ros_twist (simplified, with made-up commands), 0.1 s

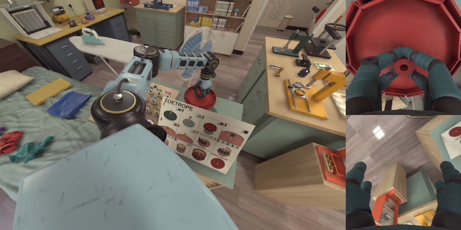R 418 -215 404, 0 0 -100, 0 100 0, 112, tips 19 -66 131, 19 66 131, -19 66 131, -19 -66 131. L 517 426 152, -1 0 -100, 9 -100 0, 0, tips 19 3 129, 19 -4 130, -19 -10 130, -19 9 130. Base. Head 59 54. Camera 93 64 670, 30 50 -81, 85 -52 0

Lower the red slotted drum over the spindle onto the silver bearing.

right_twist: {linear: {x: 0.001, y: -0.005, z: -0.001}, angular: {x: 0.00, y: 0.00, z: 0.00}}
right_gripper: {position: 0.112}
right_thumb: {thumb_x: 0.000, thumb_y: 0.000, thumb_z: 0.000}
right_index: {index_x: 0.000, index_y: 0.000, index_z: 0.000}
right_middle: {middle_x: 0.000, middle_y: 0.000, middle_z: 0.000}
right_ring: {ring_x: 0.000, ring_y: 0.000, ring_z: 0.000}
left_twist: {linear: {x: 0.082, y: -0.124, z: -0.020}, angular: {x: -0.02, y: 0.02, z: -0.24}}
left_gripper: {position: 0.000}
left_thumb: {thumb_x: 0.000, thumb_y: 0.000, thumb_z: 0.000}
left_index: {index_x: 0.000, index_y: 0.000, index_z: 0.000}
left_middle: {middle_x: 0.000, middle_y: 0.000, middle_z: 0.000}
left_ring: {ring_x: 0.000, ring_y: 0.000, ring_z: 0.000}
cmd_vel: {linear: {x: 0.000, y: 0.000}, angular: {z: 0.00}}
head: {pan: 0.00, tilt: 0.00}
